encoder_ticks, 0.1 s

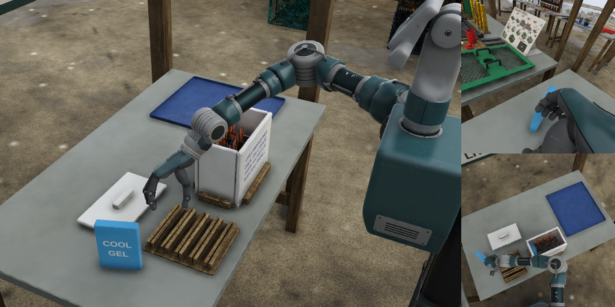R joints 90 31 -108 93 85 -29 42, 570 66 227, -20 35 -92, 86 51 1, 62, tips 15 9 124, 21 85 125, 4 86 125, -12 86 122, -27 88 109. Torso joints 731. Base. Camera 77 880 1063, 31 -75 -58, -91 -41 4
3075,2401,824,3104,3010,1714,2528,62,15,9,124,21,85,125,4,86,125,-12,86,122,-27,88,109,731,0,0,2048

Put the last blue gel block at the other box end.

3061,2384,830,3135,2722,1656,2932,62,15,9,124,21,85,125,4,86,125,-13,86,122,-27,88,109,731,0,0,2048
